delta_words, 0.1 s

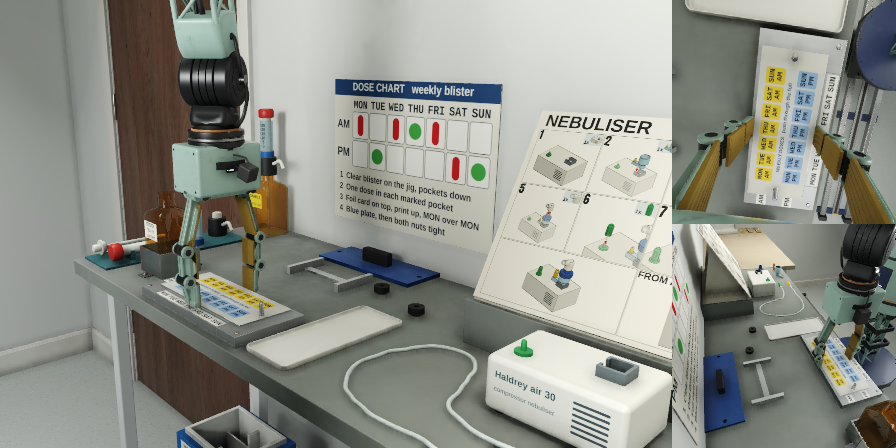R -191 367 1031, 0 100 0, -75 0 -67, 99. Camera 408, 0 24 97, 100 0 0

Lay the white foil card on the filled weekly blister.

R right 0 tipaway 0 open 10
